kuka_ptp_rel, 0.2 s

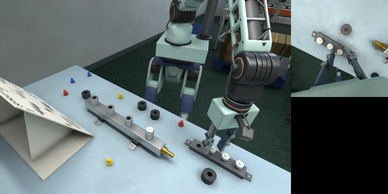R joints -28 50 -9 79 9 51 -12, 574 227 56, -1 1 -100, 47 -88 -1, 40. Torso joints 399. Base. Camera 931 101 496, -74 -23 -63, -31 95 3

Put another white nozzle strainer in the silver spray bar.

PTP_REL {A1 -0.08, A2 0.01, A3 -0.11, A4 0.02, A5 0.10, A6 0.00, A7 0.43}
GRIP(0.0)
